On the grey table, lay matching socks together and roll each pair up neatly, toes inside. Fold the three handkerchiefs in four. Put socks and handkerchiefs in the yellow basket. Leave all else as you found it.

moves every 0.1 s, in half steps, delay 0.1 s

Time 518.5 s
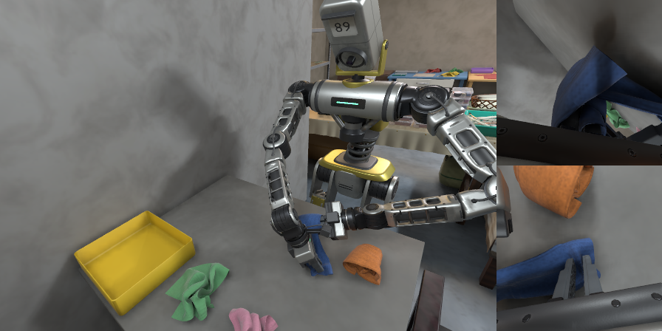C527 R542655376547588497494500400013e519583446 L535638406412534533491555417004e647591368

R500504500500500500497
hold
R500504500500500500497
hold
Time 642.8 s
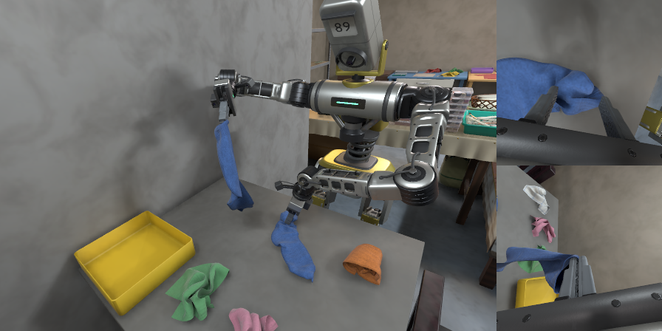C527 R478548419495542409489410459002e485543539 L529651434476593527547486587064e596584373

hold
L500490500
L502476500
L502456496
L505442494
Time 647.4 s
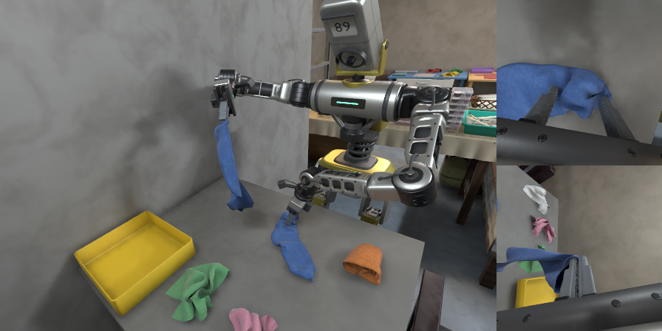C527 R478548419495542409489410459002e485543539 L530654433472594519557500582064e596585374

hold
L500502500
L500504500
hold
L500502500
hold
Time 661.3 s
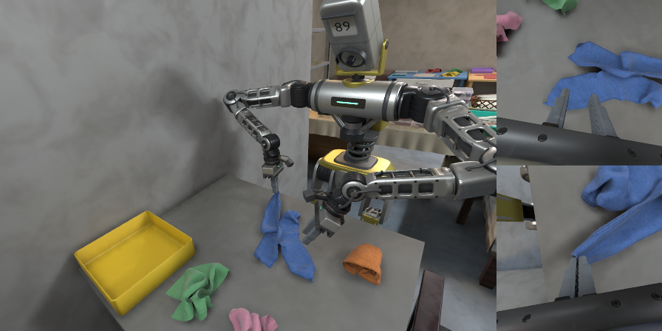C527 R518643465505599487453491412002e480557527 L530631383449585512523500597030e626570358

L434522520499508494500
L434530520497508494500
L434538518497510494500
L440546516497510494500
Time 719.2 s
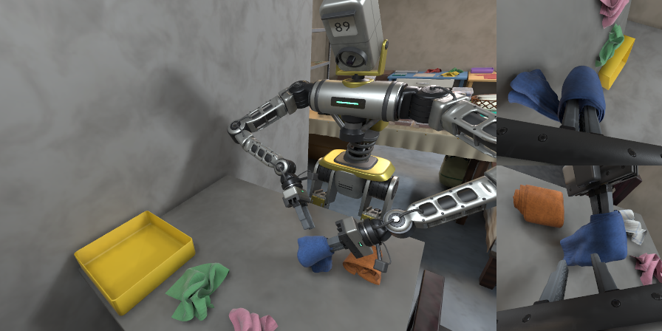C527 R538633394524561425451441436036e485582493 L538632372416552517447415494004e644565357

R494494501500502500540 L501504492519482494500
R492492501500502500528 L500502498539474492500
R490492501 L500500500549468491500
R488490499498500500500 L500500500551466491500
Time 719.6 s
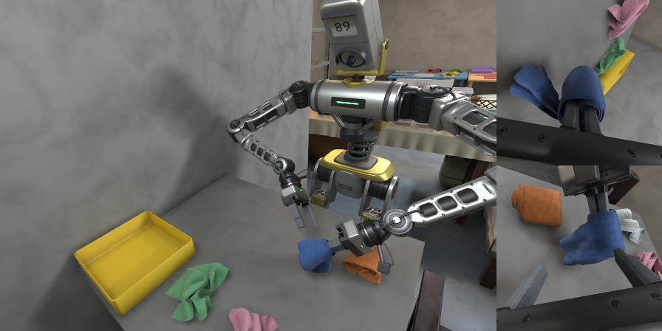C527 R537631395524561425451441436104e484581494 L538633371417553514445421471004e644565357

R488490497 L500500500553468491500
R490492497 L500500500553468491500
R490494495500502502500 L500500500551468491500
R492492495 L500500500549468491500
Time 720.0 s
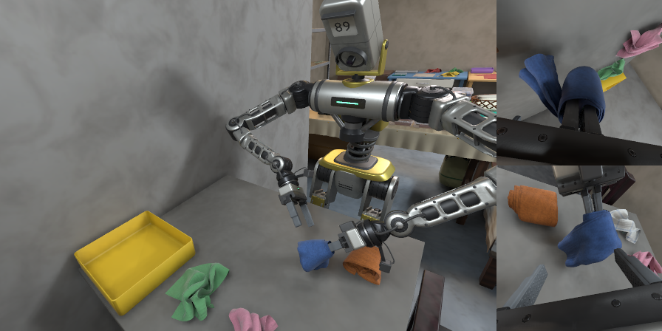C527 R535630394524561424451440437104e483579494 L538633371417553515453444432004e644564357

R495490493 L500500500551468491500
R493492493 L500500500551466491500
R493494491 L500498500551466491500
R495494491 L502500500551468491500
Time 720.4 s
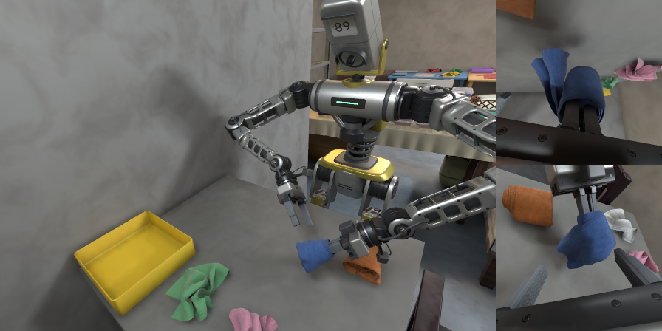C527 R533628393523561424451440437104e483578494 L538633371417553514467473409004e644565357

R495492491 L500500498551468491500
R493492491 L498500500551468491500
R493494489 L500500500551468491500e502498500
R495496489 L502500500551468491500
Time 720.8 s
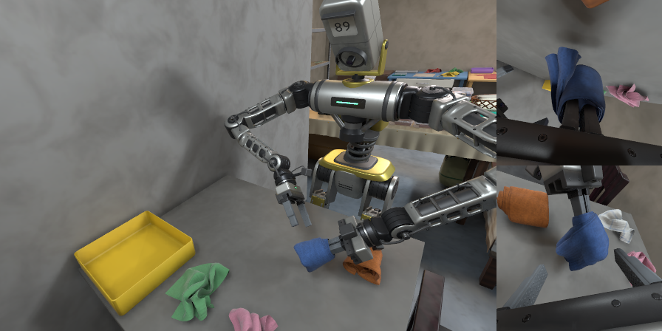C527 R531626391523561424451440437104e482576492 L538633371417553515493516402004e644565357

R497496494 L500500500551466491500
R496496496 L500500500549468493500
L498498500531480495500
hold
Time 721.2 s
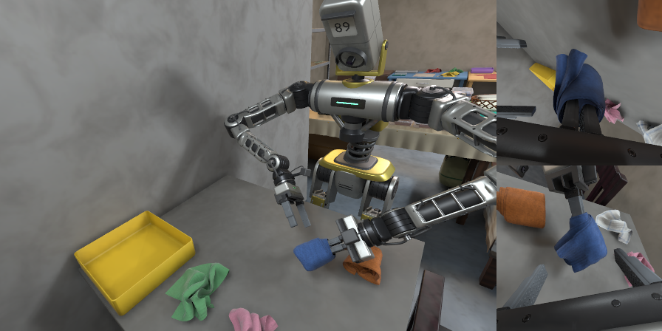C527 R531626389523561424451440437104e482575491 L538633371416553515516549415004e644564357

hold
hold
hold
hold
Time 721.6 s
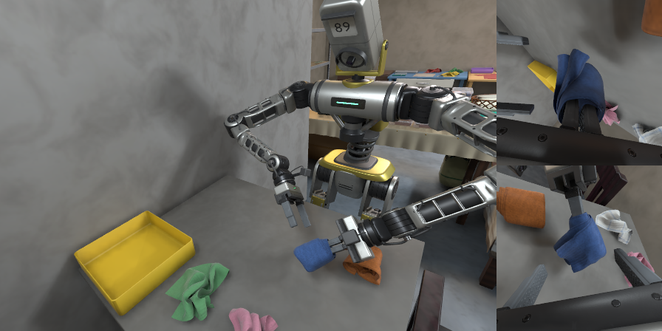C527 R531626389523561424451440437104e482575491 L538633371417553515517551415004e644564357

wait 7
R499500506500496502500 L498498500498502502500
R499498514500492504500 L494496501493504505500
R495494526497484508500 L486494503485506509500
R492490535499478510500 L480490504481510512500
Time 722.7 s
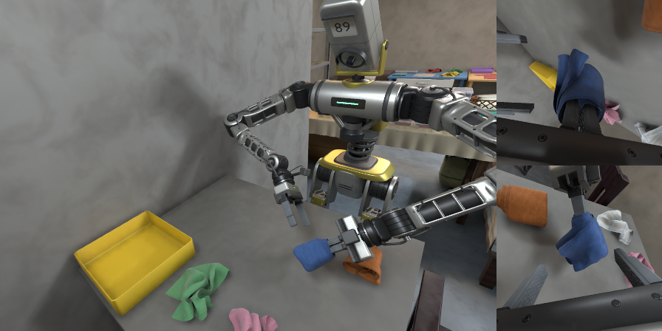C527 R530626391524561425453439436104e481573492 L537633371416552515515549414004e644565357

R490490537499474512500 L477486506477512514500e502524504
R492488537499474512500 L481488504476510516500e505528507
R490488535499474512500 L480486504476512516500e505532509
R487488535501476512500 L480488504476512516500e507540513
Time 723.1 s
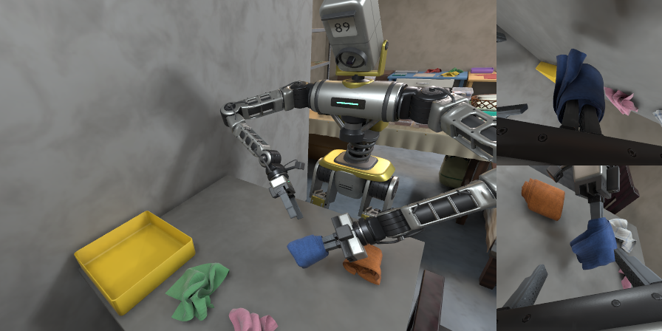C527 R529623398532562429471435430104e478562496 L533630372412546513504535406004e643569358

R487488531501480512500 L481488504477510514500e505538511
R485486529499484512500 L481488504475510514500
R483486528499492512500 L482488502475508514500
R483484528499500512500 L482488502474506516500
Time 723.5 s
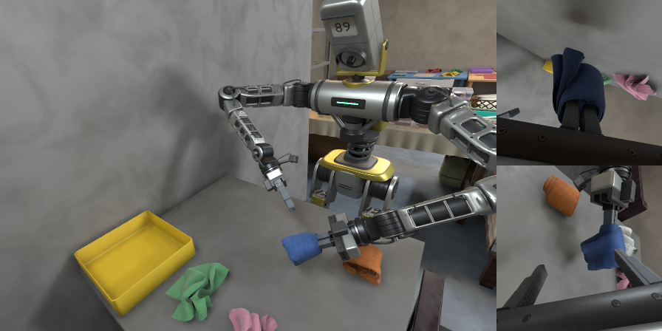C527 R526621405536565433486433427104e478546496 L529628373409540513495520402004e644576360

R483484528499504510500 L482486502472506515500
R483482528501506510500 L484486502473506513500
R484480524499506510500 L484486502475506514500
R484482523499506510500 L486488503475506514500
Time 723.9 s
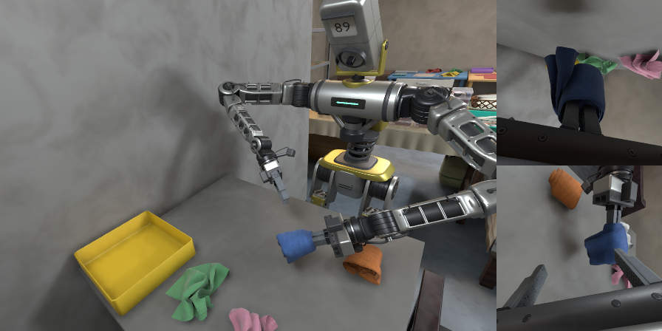C527 R522617412530568433492431428104e477545505 L525625373406531511488497401004e643580361

R482482518499504510500 L488488503473506513500
R482482516499504510500 L488486503473504513500
R483484514499506510500 L489488505473504513500
R483482512499506508500 L491490507473502511500e490498497
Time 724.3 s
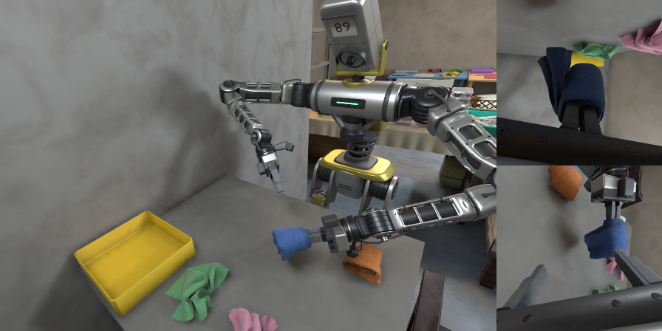C527 R518613416522569431495430429104e478544513 L522622374403524509485476404004e643584363

R483482510499504508500 L491490507473502511500e488496497
R485482509499504508500 L489488505471502511500e490498499
R485484507499504508500 L491488505471502511500e492504501
R485484507499504508500 L491488507473500511500
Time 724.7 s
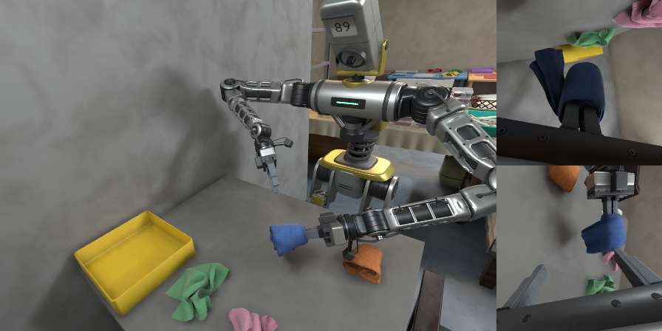C527 R515610418516569430496429429104e478543517 L520620375402518507486458410004e641584363

R485484505501506508500 L489488509473500511500
R488482503499506508500 L489488511473500511500
R488484501499504506500 L491490513471500511500
R486484499499504506500 L490490517471500509500
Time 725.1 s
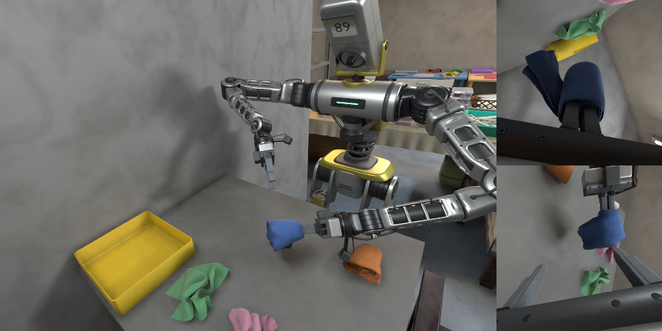C527 R512606419509570429498429429104e479542520 L518618376401511504490439421004e639586363

R482484494501504506500 L490488521473498509500
R483484492501504506500 L491488525473498511500
R483486490500504504500 L491488529471500511500
R485486488500504504500 L491488529473500511500
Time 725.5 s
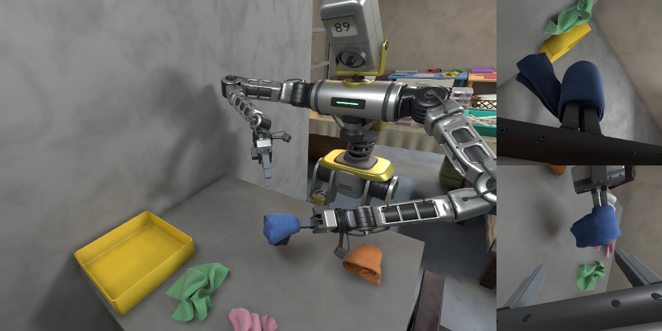C527 R508602418503571429499429429104e479540520 L516615381400503501497422438004e637588365

R489488491500502504500 L494490523479498508500
R493492493 L496494516487498505500
L497496506494500501500
hold
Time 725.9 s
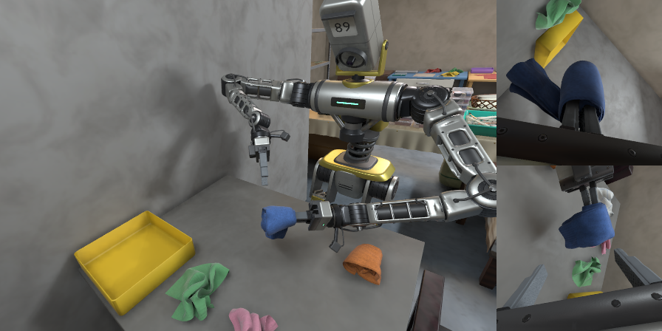C527 R506600417500571429499429429104e479539519 L514613386400497501502413450004e634590366

hold
R500500500
hold
hold
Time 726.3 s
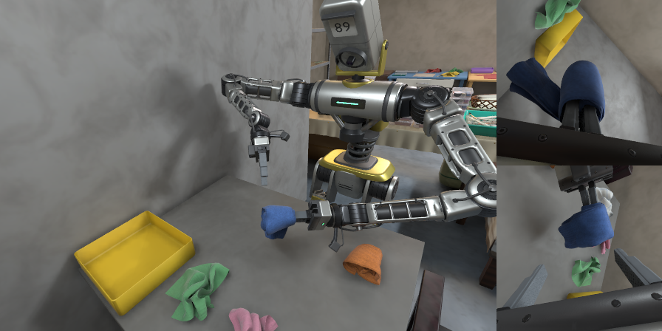C527 R506600416500570429499429430104e479539519 L514613386400497501502413451004e634590366

hold
hold
hold
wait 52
R500500498 L500500500524500500500
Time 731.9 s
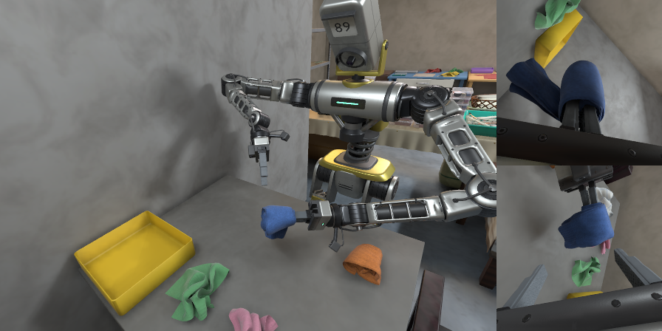C527 R506600416500570429499429430104e479539519 L514613386400497501502413451004e634590366

R503500492500502502500 L500500500550502501500
R505500486 L500500500560502500500
R508498481 L500502500562502498500
R506498478502500502500 L500500502562502498500
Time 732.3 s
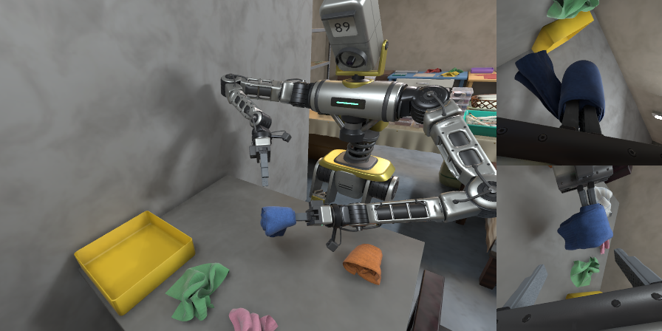C527 R506599415499570429499429430104e479539517 L514613386400497501502430428004e635592367

R506498478 L502500502562502500500e504506504
R506498478500500502500 L500500500562502500500
R506498480 L500500500560502500500
R506498480500500502500 L500500500560502498500
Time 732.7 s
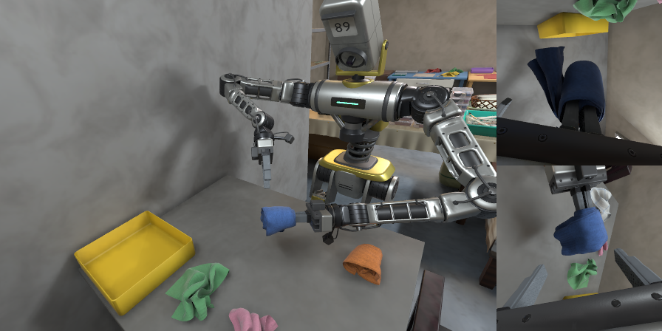C527 R508599410498571429500429429104e479537511 L514613386400497501500475403004e636593368

R506498478 L500500500562500498500
R508498479500502502500 L500500500562500500500
R508498481 L500500500562502500500e504506504
R504498484 L500500500562502500500
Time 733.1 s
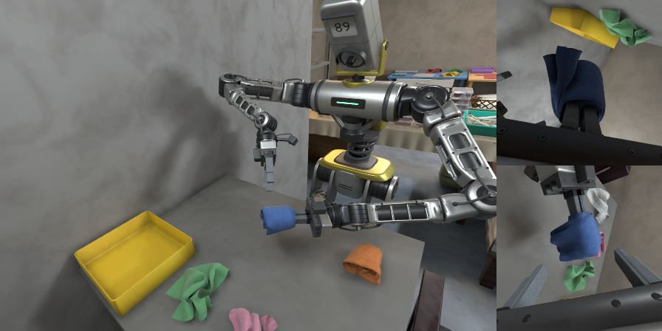C527 R509599405497571429501429429104e478537505 L514613386400497501499520402004e637596370

R501498490 L500500500558502500500
L500500500536502500500
R502500498
L500500500502500500500
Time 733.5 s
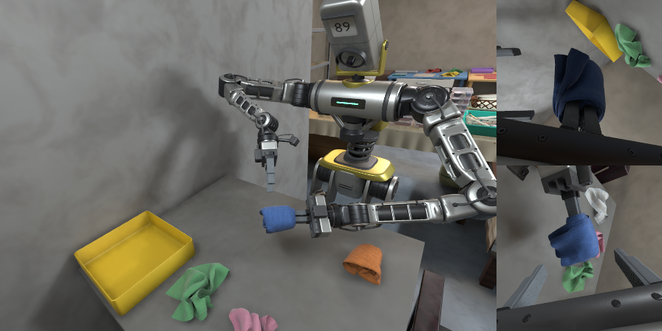C527 R510598403497571429501429429104e478537502 L514613386400497501498551414004e638597371

R500500500
hold
hold
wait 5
R500502496500500502490
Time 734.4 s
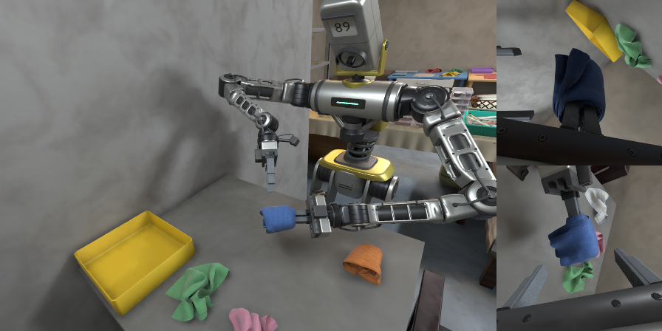C527 R510598403497571429501429429104e479537502 L514613386400497501498551414004e638597371

R501506492
R500510484
R498514478
R498516476
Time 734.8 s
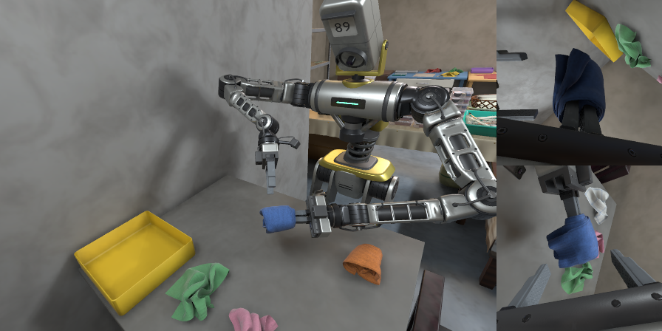C527 R510600401496571429501429429094e479537500 L514613386400497501498551414004e638597371

R498518476500498500500
R498518478
R498518478
R498518478
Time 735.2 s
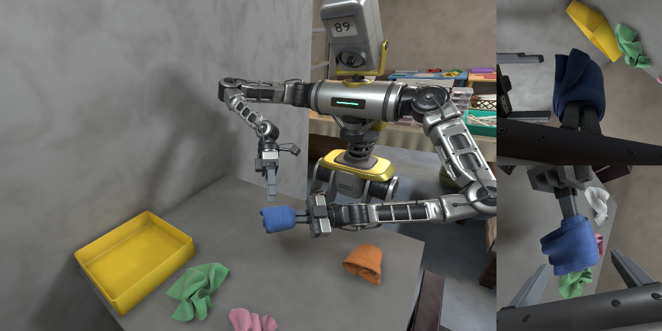C527 R509603396497571429502429429094e479539495 L514613386400497501498551414004e638597371

R498518476
R498518478
R500518478
R500518478e504506476
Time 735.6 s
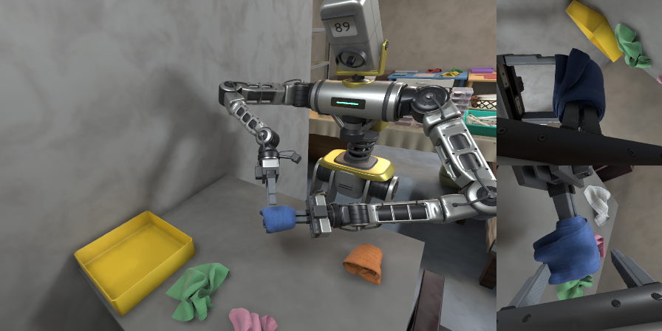C527 R509608391497571429502429429094e479542490 L514613386400497501498551414004e638597371

R498520478
R498520478
R500520480
R500520480
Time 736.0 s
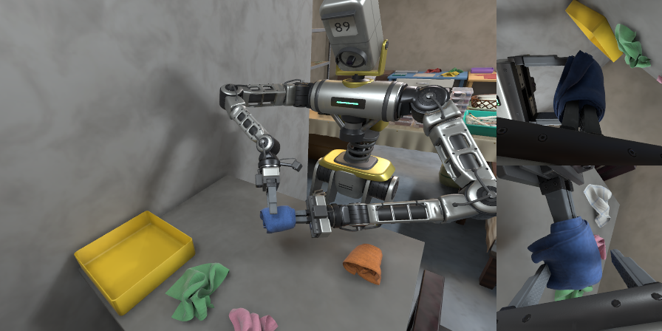C527 R509612386497571429502429429094e480544484 L514613386400497501498551414004e638597371

R498520480
R499516486
R501508490
R500504496
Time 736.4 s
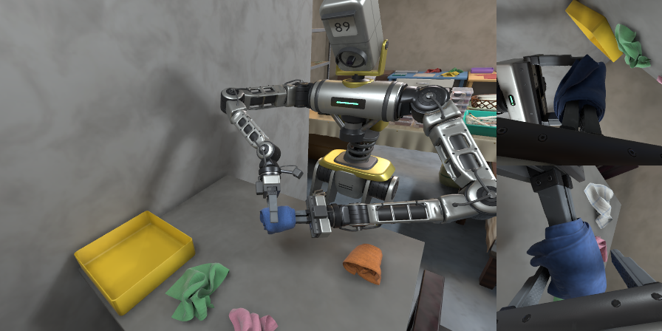C527 R509616382497571429502429429094e481547480 L514613386400497501498551414004e638597371

hold
hold
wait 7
R500502498500500500496
R498504498
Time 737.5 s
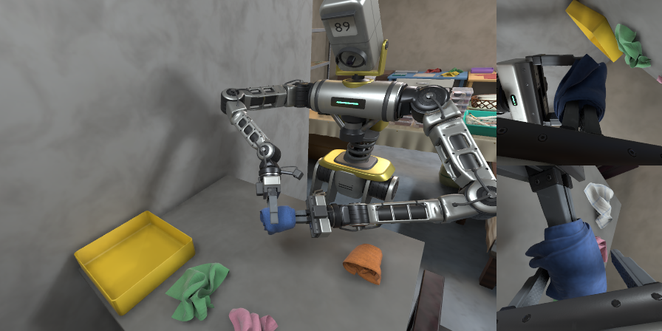C527 R509616382497571429502429429094e481547480 L514613386400497501498551414004e638597371

R498508496500500498496
R498510496
R500510496500500500496
R500508496500500500500
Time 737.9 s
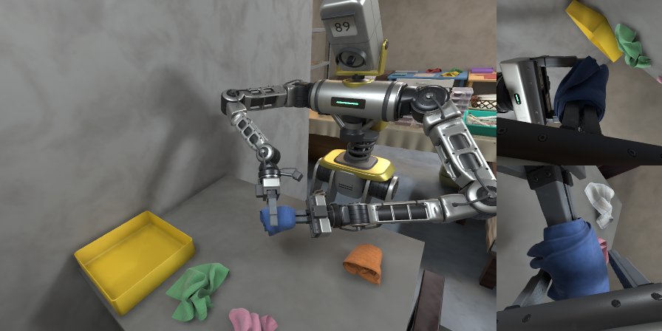C527 R508618381497571429501429429086e482548479 L514613386400497501498551414004e638597371

R498506498500500500496
hold
R500502500500500498496
hold
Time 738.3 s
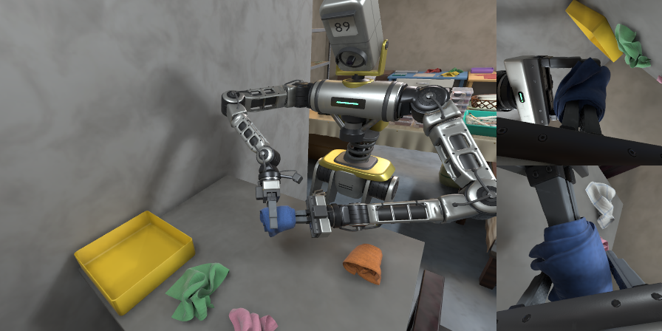C527 R508619381497571429502429429078e482549479 L514613386400497501498551414004e638597371

R500500500500500500496
hold
R500500500500500500496
hold
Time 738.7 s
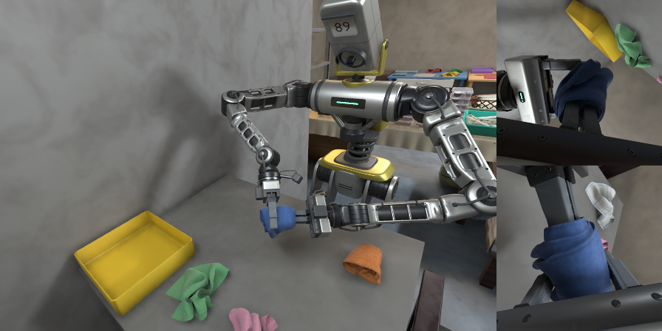C527 R508619381498571429501429429070e482549479 L514613386400497501498551414004e638597371

R500500500500500500496
hold
R500500500500500500496
hold
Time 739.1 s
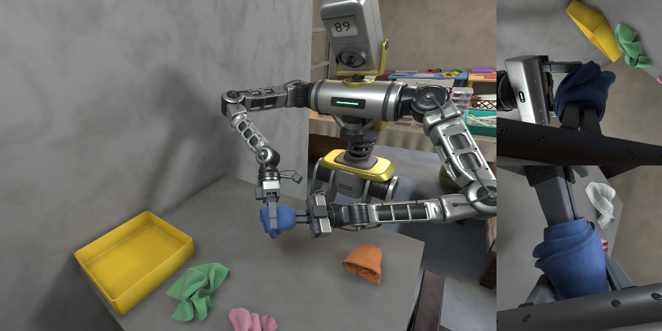C527 R508619381498571429501429429062e482549479 L514613386400497501498551414004e638597371

R500500500500500500496
hold
R500500500500500500496
hold
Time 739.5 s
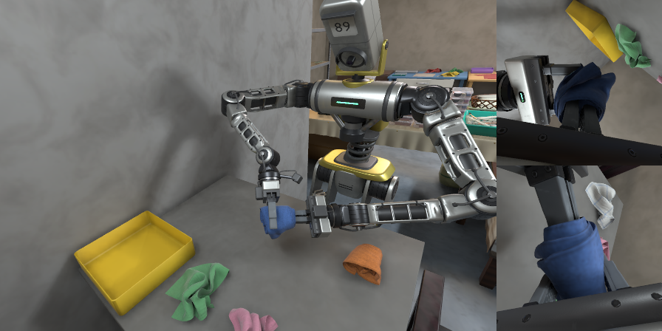C527 R508619381498571429501429429054e482549479 L514613386400497501498551414004e638597371

R500500500500500500496
hold
R500500500500500500496
hold
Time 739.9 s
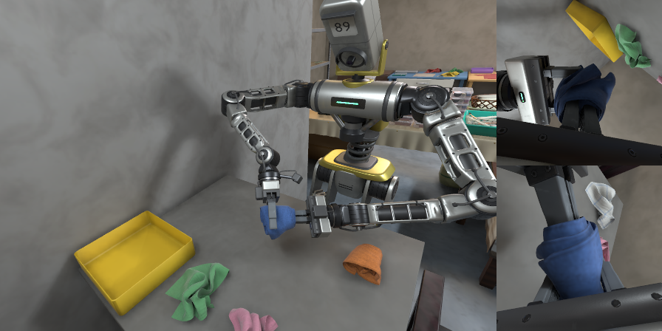C527 R508619381498571429501429429047e482549479 L514613386400497501498551414004e638597371

R500500500500500500496
hold
R500500500500500500496
hold
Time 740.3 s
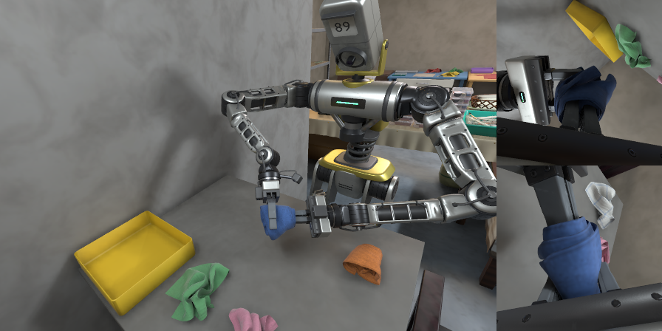C527 R508619381498571429501429429039e482549479 L514613386400497501497551414004e638597371

R502500500500500500496
hold
R500500502500500500496
hold
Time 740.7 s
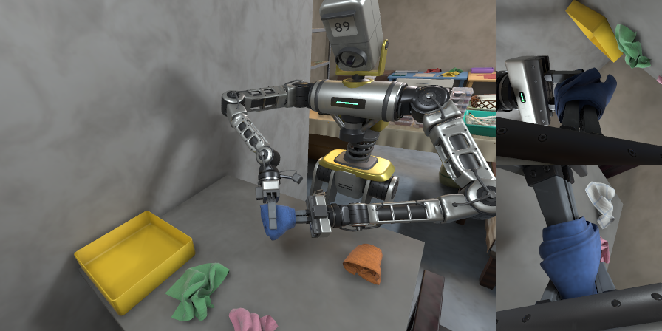C527 R508619381497571429501429429033e482549479 L514613386400497501497551414004e638597371

R500500500500500500496
hold
R502500500500500500496
hold
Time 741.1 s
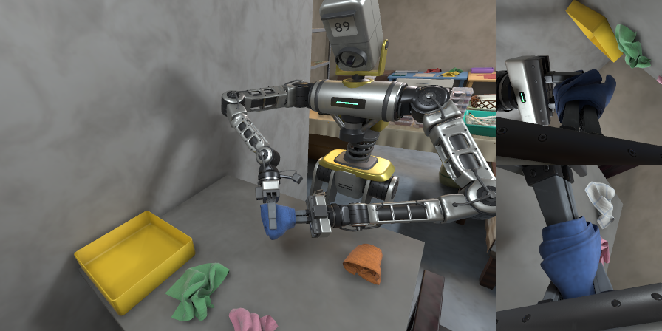C527 R508619381497571429501429429028e482549479 L514613386400497501497551414004e638597371

R500500502500500500496
hold
R500500500500498500506
hold
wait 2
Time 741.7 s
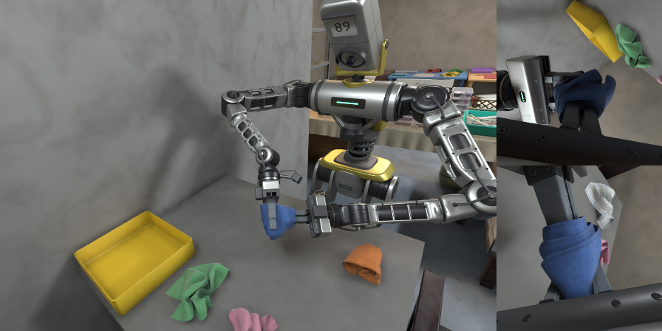C527 R508619381498570429501429429027e482549479 L514613386400497501497551414004e638597371

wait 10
L500500500500500500510
L500500500500500500508
R502502502502500500506
hold
R502500500500500500506
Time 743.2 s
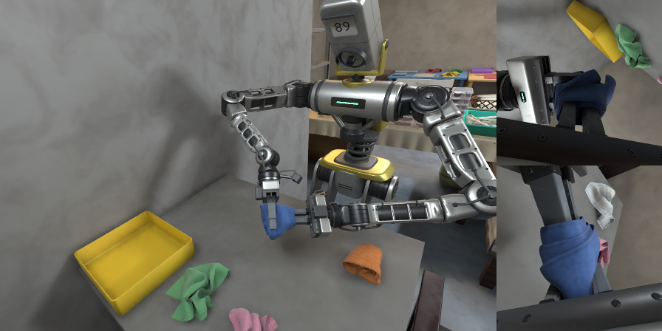C527 R508619381498571429501429429026e482549479 L514613386400497501497551414010e638597371

hold
hold
L502500498
L506500499
L508500499
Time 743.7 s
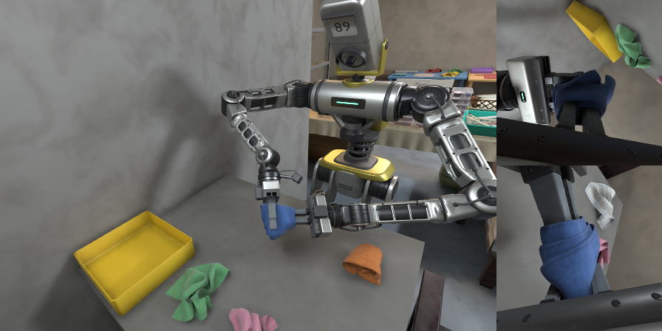C527 R508619381498571429501429429026e482549479 L515613386400497501497552414010e638597371

R498500502500500500506 L510500499
L510500499
R496502502500502502506 L512500499
L512500499
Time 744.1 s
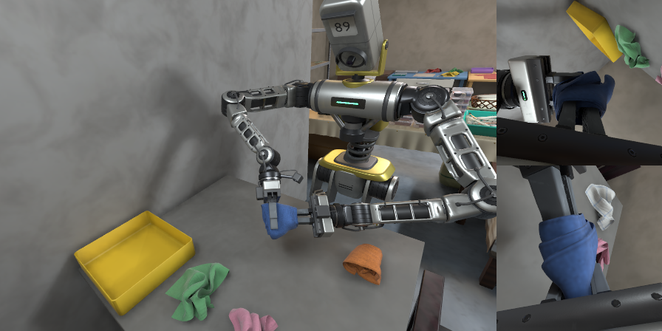C527 R509619381498570429501429429024e482549479 L516613386400497501497552414010e639597370

R494500501502500500506 L512500499
R492500501502500500500 L510500499
R490500501500502502506
R490502501500502502500
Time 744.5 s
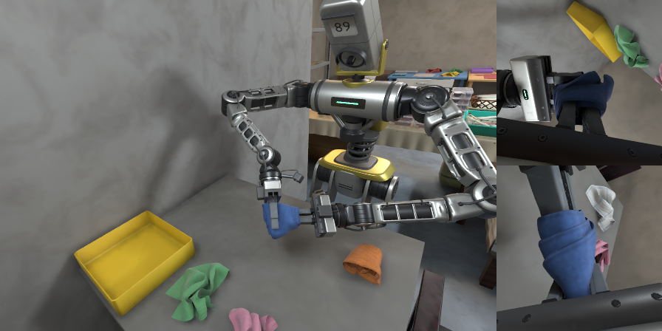C527 R510619381499571429501429429022e482549478 L518613386400497501497552414010e641596370

R490502501500502500506 L504500498
hold
hold
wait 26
L500500498500498500511
